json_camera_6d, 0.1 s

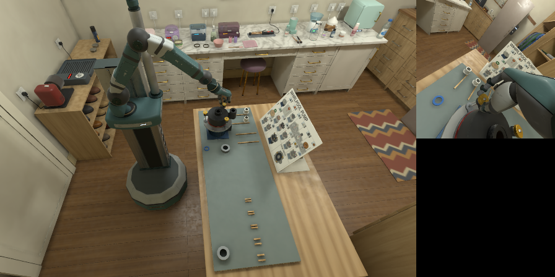R 96 -213 1258, 0 62 78, 100 -8 6, 3, tips 4 33 125, 27 57 126, 7 45 69. Base. Camera 1921, 0 -63 -78
{"arm": {"position": [0.096, -0.213, 1.258], "rotation": [-0.097, -0.778, 0.621, 0.995, -0.077, 0.059], "gripper": 0.003, "thumb": [0.004, 0.033, 0.125], "index": [0.027, 0.057, 0.126], "middle": [0.007, 0.045, 0.069]}, "base": [0.000, 0.000, 0.000]}

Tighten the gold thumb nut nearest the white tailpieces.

{"arm": {"position": [0.097, -0.212, 1.258], "rotation": [-0.093, -0.777, 0.623, 0.996, -0.074, 0.057], "gripper": 0.000, "thumb": [0.003, 0.036, 0.124], "index": [0.028, 0.059, 0.125], "middle": [0.007, 0.044, 0.069]}, "base": [0.000, 0.000, 0.000]}
